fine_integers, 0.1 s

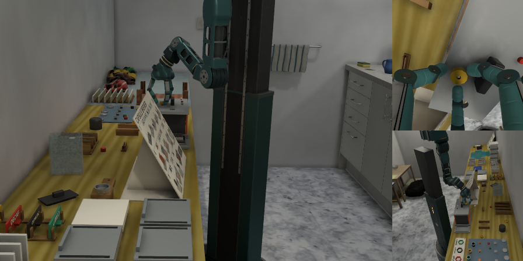R 57 -289 181, 0 0 -100, -59 81 0, 36, tips 0 -27 153, 22 13 151, -24 14 152. Base. Camera 1470 1143 620, -72 -63 -27, -66 75 3
5687,-28854,18085,9800,-29817,-25,3613,0,-2666,15262,2184,1261,15120,-2357,1361,15240,0,0,0

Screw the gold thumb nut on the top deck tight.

5502,-28719,17975,13119,-28557,-21,4019,0,-2704,15271,2849,1670,15331,-2319,1352,15237,-26,1,-4
